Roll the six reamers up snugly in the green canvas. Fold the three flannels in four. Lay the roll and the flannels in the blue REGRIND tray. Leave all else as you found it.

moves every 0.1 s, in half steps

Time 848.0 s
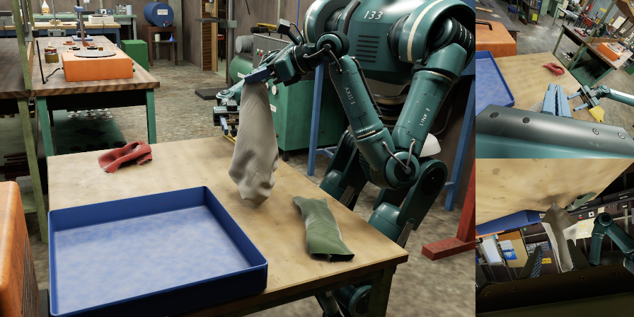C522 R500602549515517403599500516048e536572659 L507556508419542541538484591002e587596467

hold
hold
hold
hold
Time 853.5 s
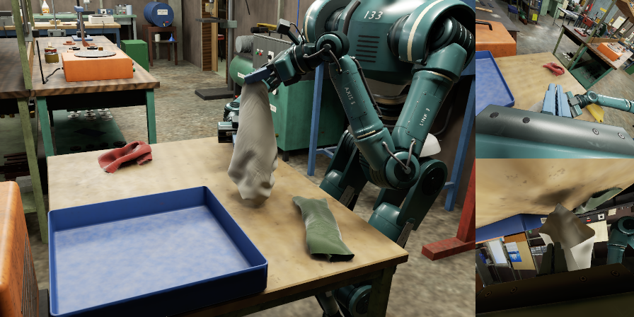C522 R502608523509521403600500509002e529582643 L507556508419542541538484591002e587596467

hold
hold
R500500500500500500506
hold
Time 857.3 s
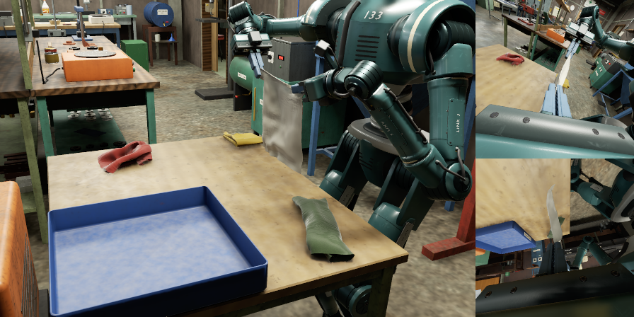C522 R517563559526574438592501539002e523540663 L537562512450527582582483555002e616602465

R502494504502498499500
L502500499
hold
hold
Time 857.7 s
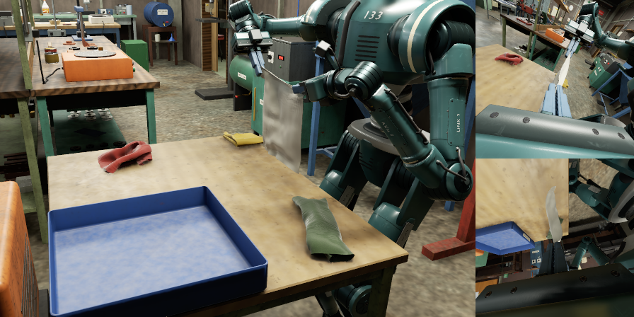C522 R518562559527574439592500540002e522539663 L537562512450527582582483555002e616602465

hold
hold
hold
hold
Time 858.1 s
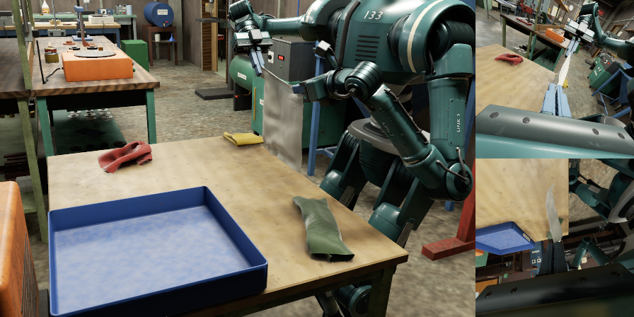C522 R518562559527574439592500540002e522539663 L537562512450527582582483555002e616602465

hold
hold
hold
hold
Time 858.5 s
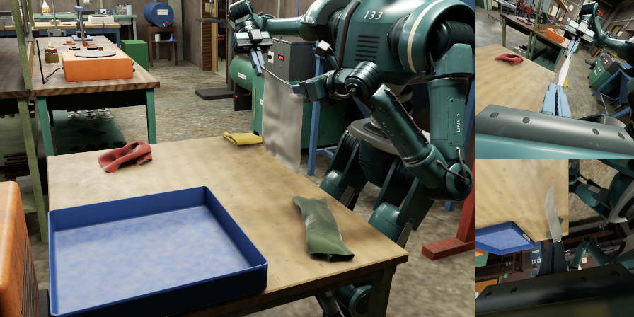C522 R518562559527574439592500540002e522539663 L537562512450527582582483555002e616602465

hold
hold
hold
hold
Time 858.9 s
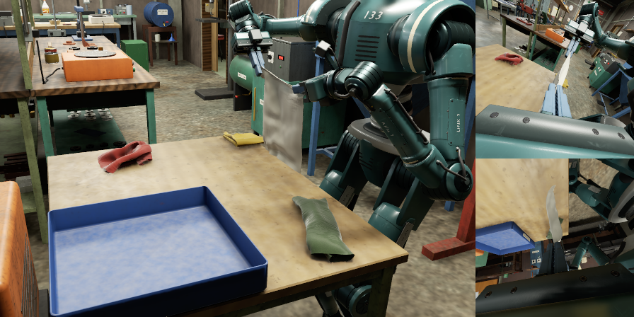C522 R518562559527574439592500540002e522539663 L537562512450527582582483555002e616602465

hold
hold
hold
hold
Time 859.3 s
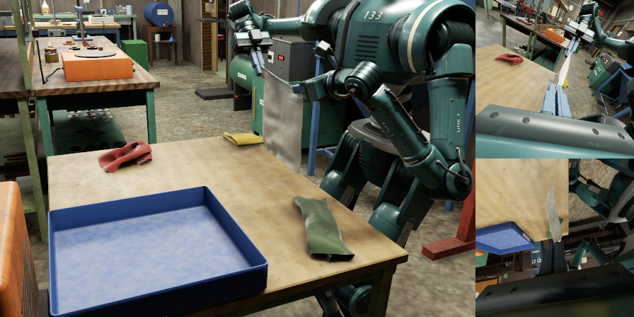C522 R518562559527574439592500540002e522539663 L537562512450527582582483555002e616602465

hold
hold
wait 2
R497502499 L498502496499500498500
R496506500 L496506497
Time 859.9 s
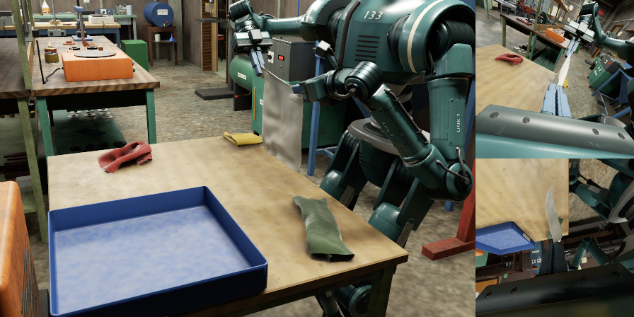C522 R518562559527574439592500540002e522540663 L537562512450527582582483555002e616602465

R490514498501504497500 L493514495502498495500
R484522495503506496500 L487524493504498491500
R477534489504508494500 L479536490505496488500
R471544488503512492500 L471544488507494483500
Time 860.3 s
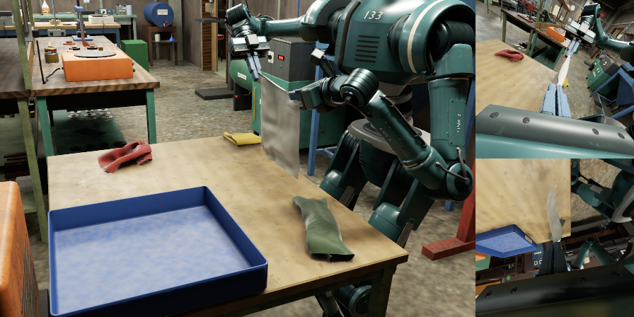C522 R515567558526575439593497536002e521541661 L535567511451528582580477556002e617602466

R466548486504514489500 L465548484508494480500
R462546486504514489500e485512483 L462546483508494480500
R458544483505514488500e481512480 L460544482508492480500
R458542483505516488500e482518478 L460542482509492478500
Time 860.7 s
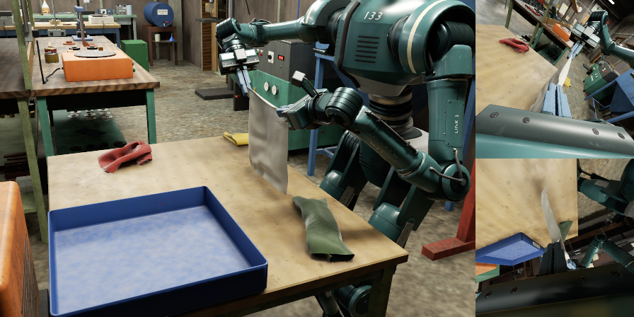C522 R507576554527574438596488527002e518545658 L527576508451529582573463557002e616603467

R457542481505516488500 L457542481507492479500
R455540482505516488500 L457540481505492479500
R455538482505514488500 L455538482505490479500
R455538482504514491500 L455538482505490479500e470498506
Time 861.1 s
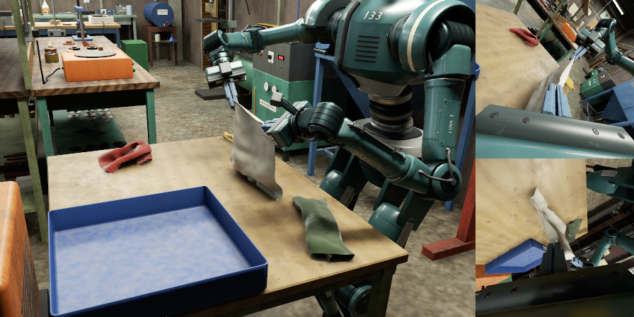C522 R499584551527574438596479517002e514550652 L519584504451532581564450559002e611602467

R454538480504514491500 L454538480504492482500
R453538481504514491500 L454538480504492482500
R453538481504512489500 L454538480504490482500
R453536481504512489500 L454536480504490482500
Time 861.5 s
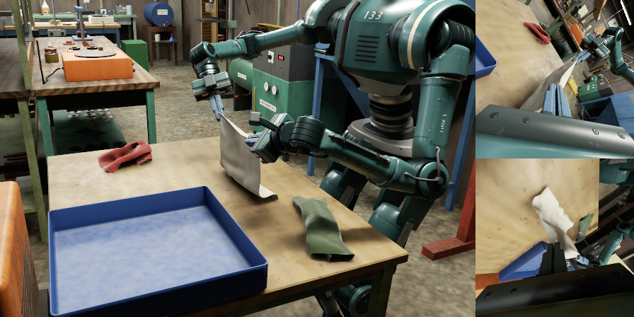C522 R489592546526574438596472507002e510554645 L509592500450536579552440560002e604602468

R454536480504514491500 L454536480504490485500
R452534480505514493500 L453534481504490485500
R449532479504512491500 L452534480504492485500
R449532479504510491500 L450532480502492486500
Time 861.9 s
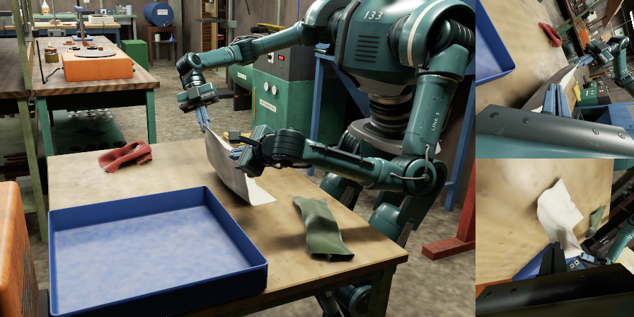C522 R477600542526574438593464496002e506558636 L497601495449539577539431561002e596600468

R454532480504510491500 L453532481502490486500
R455528482504510494500 L455530482500490487500
R463524485502510495500 L463524485501494488500
R471518488503508496500 L472518489501496493500
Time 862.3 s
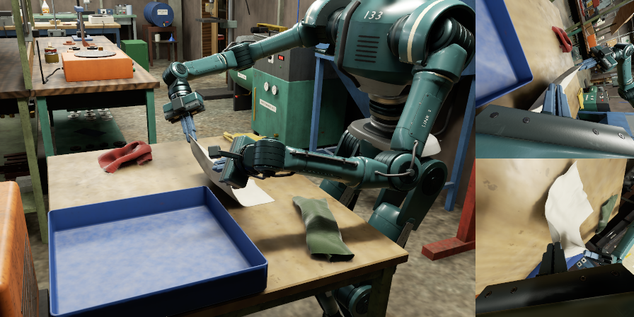C522 R468606538527574438590459489002e504561626 L489606491448543574530428563002e588596468

R483510493 L483510493500496496500
R492504497502502499500 L494504496
R497502499 L497500499
hold
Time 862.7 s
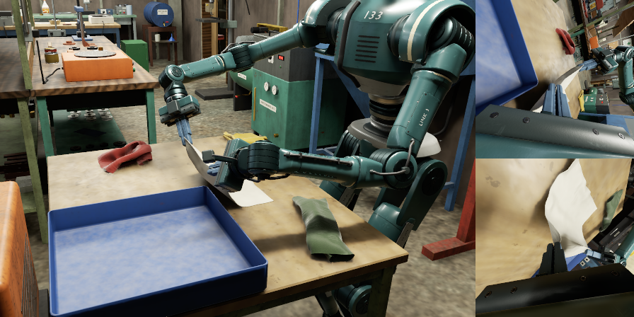C522 R465608537526574439589457486002e503561624 L486608490448544573526427563002e586596468

hold
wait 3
L502500499
R503500501499498503500 L503500501496502502500
R506500504496494506500 L507500501493508508500
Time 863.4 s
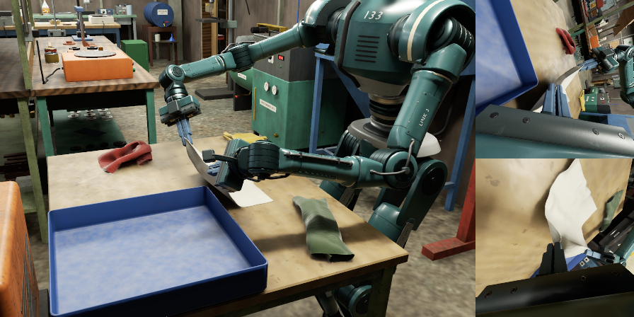C522 R466608537526575438590459487002e503561624 L486608490449545573528428564002e586596468

R511500504495490512500 L511500504487514513500
R514500506494486514500 L514500506482518518500
R516498505493482517500 L517500507479520520500
R519498506492480520500 L519500506478520522500
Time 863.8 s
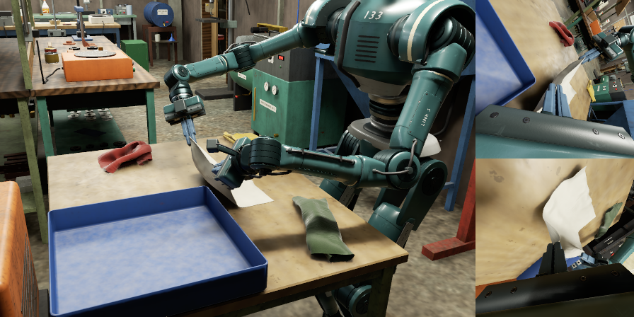C522 R469608538524574438595469500002e504562627 L489608491452549573545442568002e587595466

R519498506492482520500 L519500506478522522500
R519498506492482520500 L519500506478522522500
R519500506494482519500 L519498506478522522500
R519502506494482519500 L519500506478522522500
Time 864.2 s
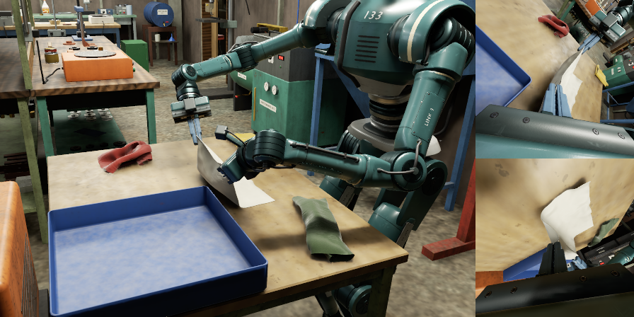C522 R473608539522575437598483514002e507562632 L493608493456553572564463567002e590595464

R519500506492482520500 L519502506478524522500
R519502506492482520500 L519504506478524522500
R517504507495482521500 L519504506479526522500
R517506507495484521500e508494521 L519506506479526522500
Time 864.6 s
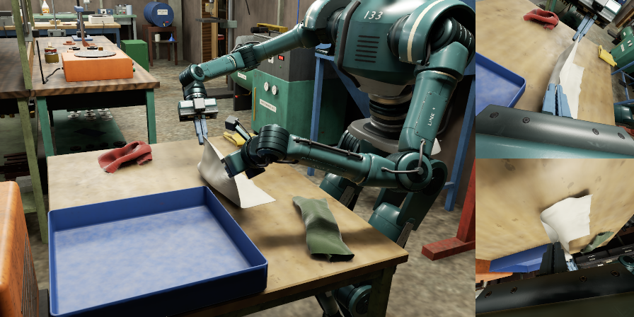C522 R477608540518575436596500527002e509563636 L497609494460558571580485558002e592595462

R518508504495484521500 L518506504479526522500
R517508507495484521500 L519508506481526521500
R517508507496484522500 L519506506481526521500
R516506505496484522500 L519506506481526521500
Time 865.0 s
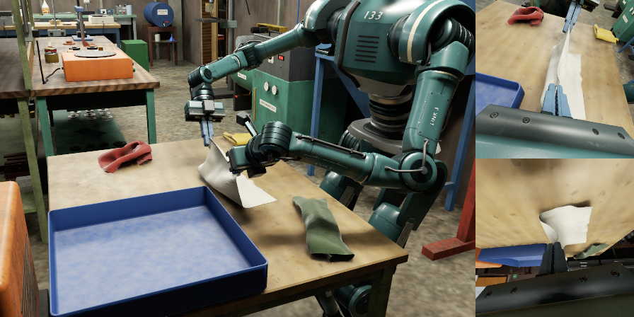C522 R480610541514575435592514536002e511562641 L501610496463562570590503544002e593595460

R519506506495484521500 L520508504479526522500
R519508506495486521500 L520510504481526521500
R517510507496486522500 L521510507481528521500
R520514508497486521500 L521514507481528521500
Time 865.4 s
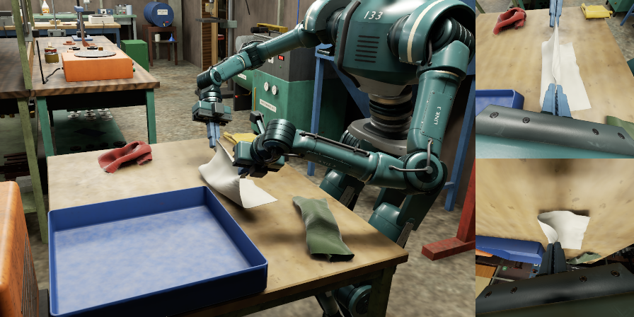C522 R485612543509574434583531547002e514562644 L505612497468567567595525521002e595594458

R521516510496486520500 L523516506481528521500
R522520509496488520500 L524520508483528520500
R522522509499490521500 L524522508483528520500
R524524508499490521500 L526524507483528520500e515504499
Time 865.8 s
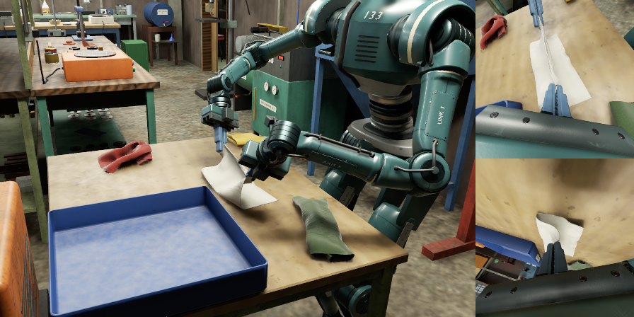C522 R489616545503575433573544553002e517563648 L510617499471571565592540497002e598594456

R523522506498488519500 L523522506483528520500
R520518508499490516500 L521518507484524517500
R515514508500492513500 L518514504488520513500
R511510504500496509500 L511510504493512508500
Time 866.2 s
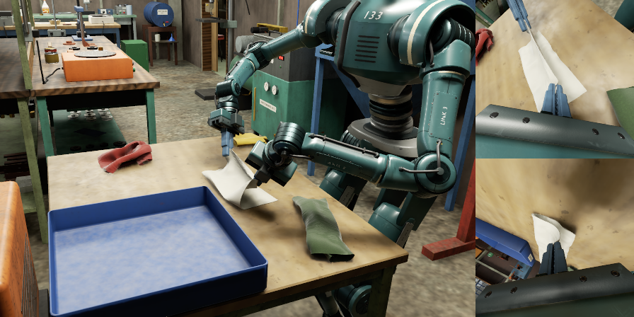C522 R493620546500574433564552557002e519563651 L514620501473574562585548479002e601594456

R505506502500498504500 L504506500496506504500
hold
hold
hold
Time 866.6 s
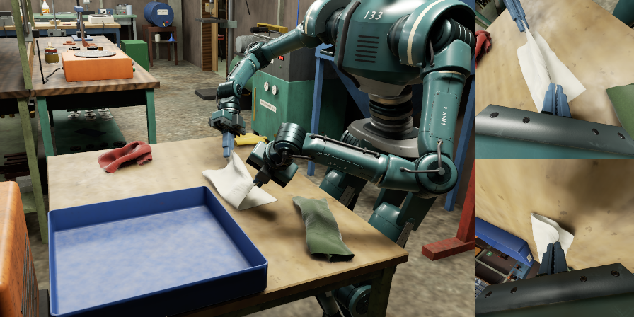C522 R494621546499574433562553558002e519563651 L515621501474574561583550476002e602594455

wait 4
L501500502
hold
R500502500 L503502501
R502506499499496503500 L505506502499502503500
R504512500500494504500 L511512504496502504500
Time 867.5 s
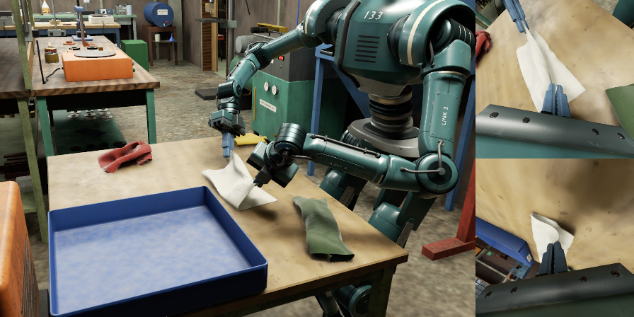C522 R494621546499574433562553558002e519563651 L515621501473574561583550475002e603595455

R506516499500492504500 L515516504494504505500
R506518499500492504500 L518518504495504507500
R506518499499490507500 L518520504495504507500
R509518500499490507500 L519520506495504507500
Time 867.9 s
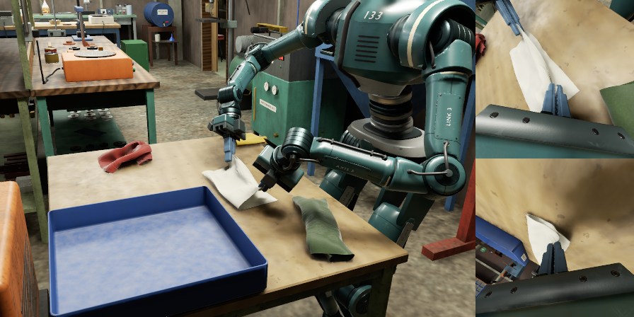C522 R495625546500574433556556562002e520565650 L519625502472576559580553471002e607595455

R509518500501492506500 L516518505495502507500
R506518499501492506500 L516518505495502507500
R504514500500494504500 L513514504496502504500
R503508501501496502500 L507508501496502502500
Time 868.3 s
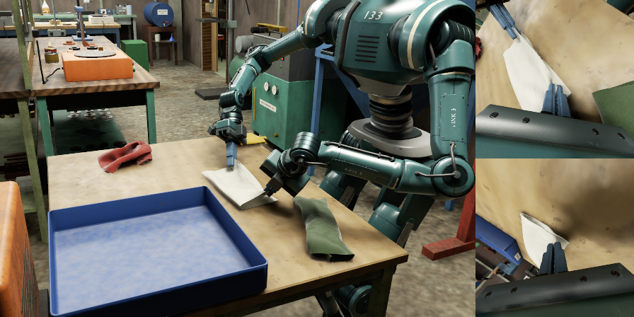C522 R496628546501574433550558565002e520566650 L522629503469576557577555467002e612596455

R500504500 L503502501
hold
hold
hold
R500500500498500501515 L500500500501500502515
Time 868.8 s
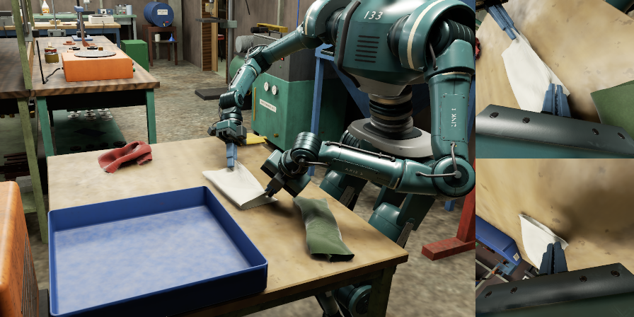C522 R496629546501575433549558565002e520566650 L523629503469577556576555466002e612596455

hold
hold
hold
hold
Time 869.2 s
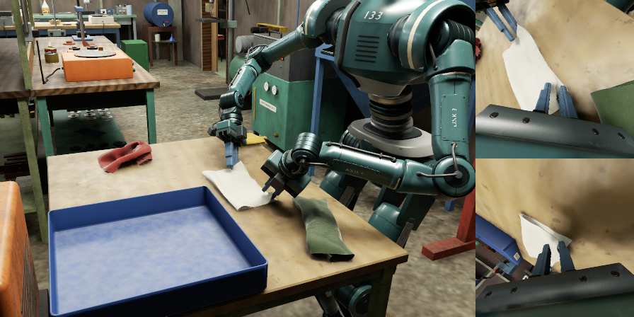C522 R496629546501574433549558565017e520566650 L523629503469576556576556467017e612596455

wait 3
L501500497
R501498502
R500496504 L502498495
R499494512 L506494490
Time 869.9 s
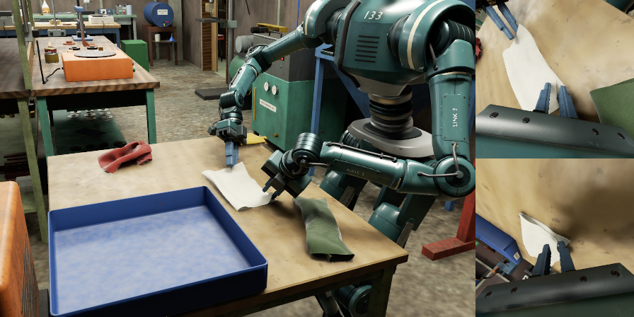C522 R497628546501574433549558565017e520566650 L523629502469576556576556467017e612596455

R495490521 L511490481
R493486530 L515484472
R492480533 L513478469
R494474532 L512472470
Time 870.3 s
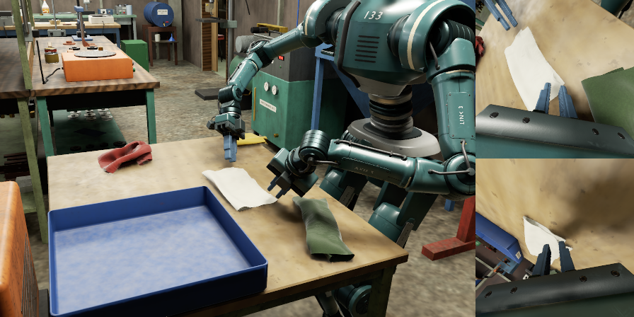C522 R495625553501574433549558565017e522562654 L526625497469576556576556467017e616593451

R494468528 L512470474
R494464523 L508466476
R495462521 L505464479
R496466518 L504464482
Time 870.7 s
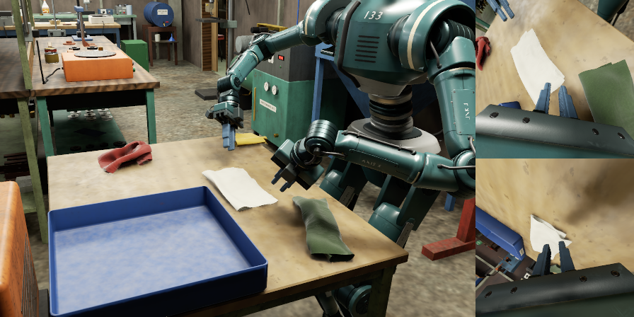C522 R494618557501574433549558565017e524556659 L528618492469576556576556467017e617590447

R498474514 L504474487
R498484510 L503486492
R499492503 L500494496
hold
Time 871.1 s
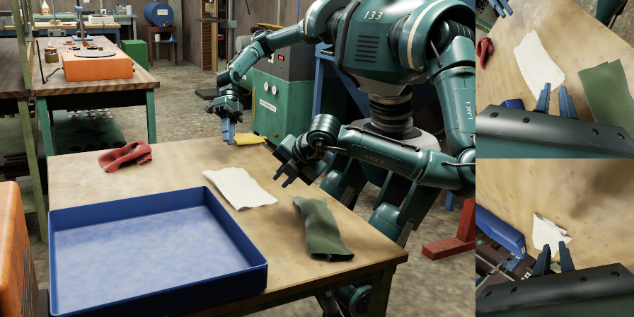C522 R494614559501574433549558565017e525553661 L528615491469576556576556467017e617588445

R500500500
L500500500
hold
R500500500501498502519 L500500500500500500533
R500500500501496502500 L498500501500498500500
R501502497503488505500 L496502502496494497500e496508509
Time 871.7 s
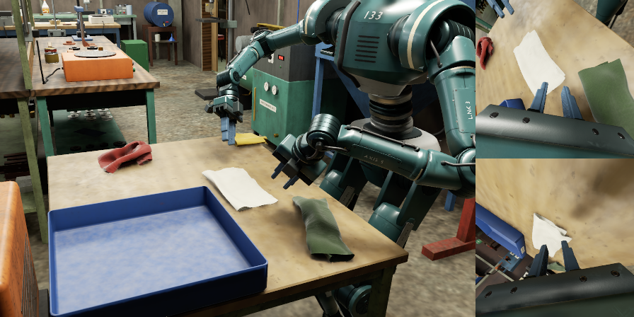C522 R494614559502574433547558566031e525553661 L528615490468576556576556467032e617588445

R503506496504476509500 L493504504495488494500
R505508493507462514500e480510479 L489504505492482488500
R505510493511452517500e475512472 L486504507490478485500
R504510491513446521500e470510468 L483506506489476483500
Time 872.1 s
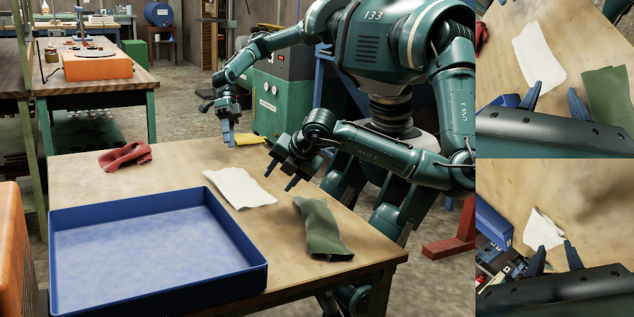C522 R495616558510578439523558578036e521555657 L526615491468582548584548474050e613590448

R504510491513446522500e472514467 L484506508489474483500
R505510493513446522500e473514464 L484506508487474484500
R507510492513446521500 L483506506487474484500
R507512492513446521500 L483508506489476483500
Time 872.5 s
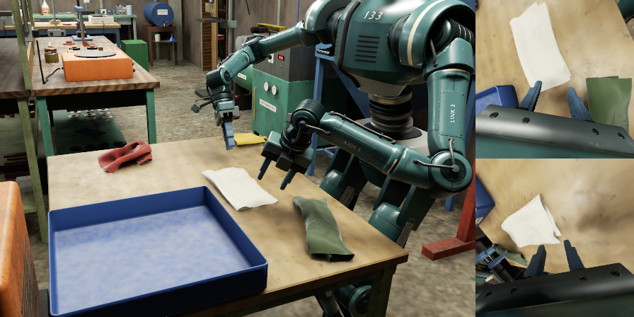C522 R496618556519586453481550584036e515558649 L522617493471589535593535487050e605592451

R505512493513444521500 L484508508489476483500
R504510491513444522500 L484506508489474483500
R505512493513446522500 L484506508489474483500
R507510492513446521500 L484506508487474482500
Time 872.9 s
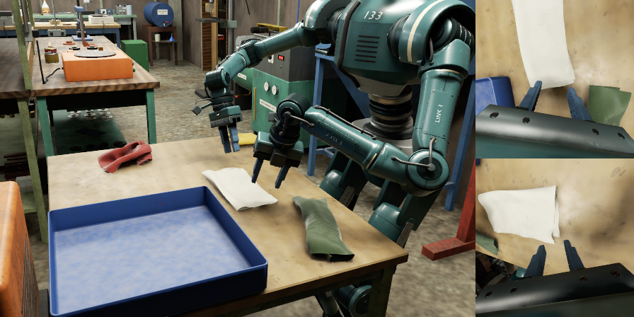C522 R497620555520593470441536572036e510560641 L519619494477595523597523503050e596593455

R507510492513446521500 L484506508487476482500
R504510491513446521500 L484506508489476483500
R504512491513446521500 L486506507489474483500
R505512493513446522500e481496462 L486506507487474484500
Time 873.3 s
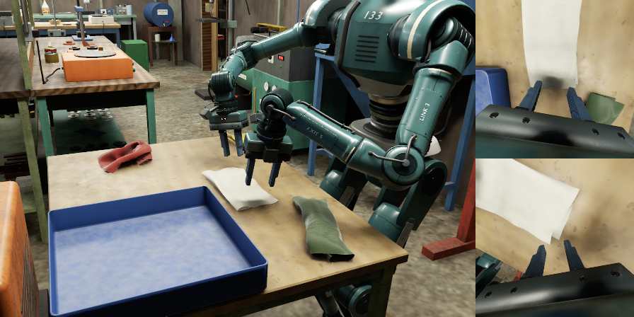C522 R498623553515598486413519545036e506561633 L515620496487599511597511520050e586592461

R507510492513446522500e482492464 L484506508487476484500e454484516
R505508493512450519500 L486506507490478485500e455476505
R504508494510458515500 L487506506491480487500e462474499
R502506495506470513500 L491504504493486490500e472478498
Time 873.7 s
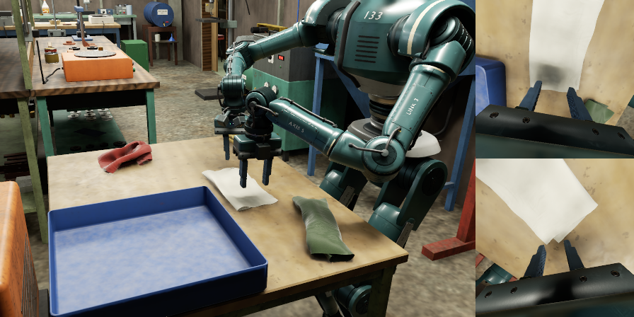C522 R499625551503600498401503511036e503560626 L512622497497600502593502536050e577588463

R503504496504482507500 L495502503497492495500e484484495
hold
hold
R500500500500500500500
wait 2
R500502500
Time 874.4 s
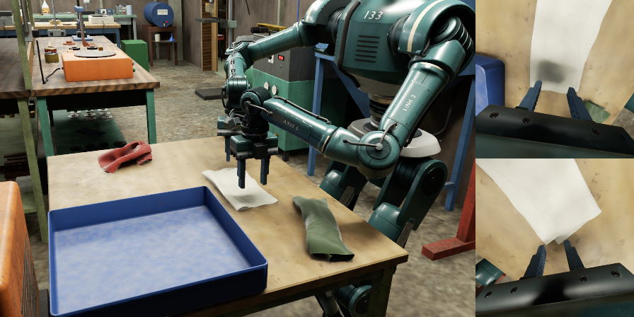C522 R500625551500600500400500503036e503560625 L512622497499600500592500539050e575586462

R500506500
R501514502500498500500
R503520501
R504524500500496500500
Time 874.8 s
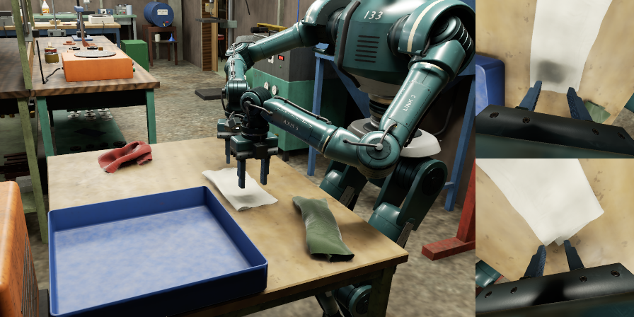C522 R500628551500600500400500502036e503561624 L512622497499600500592500539050e575586462

R502524499
R500518500500498500500
R500510500
hold
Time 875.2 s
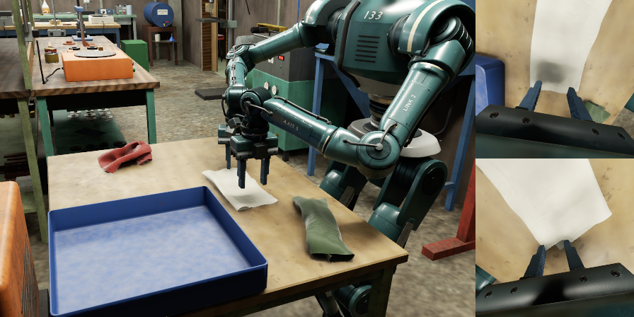C522 R500632551500600500400500500036e504562624 L512622497499600500592500539050e575586462

hold
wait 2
R500504500
R500506500
R500506500
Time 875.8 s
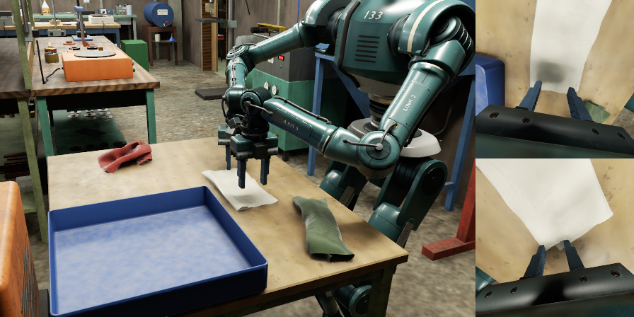C522 R500632551500600500400500500036e504563624 L512622497499600500592500539050e575586462

R500506500
R500508500
hold
R500506500
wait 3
R500504500
hold
hold
R500506500501500502500
hold
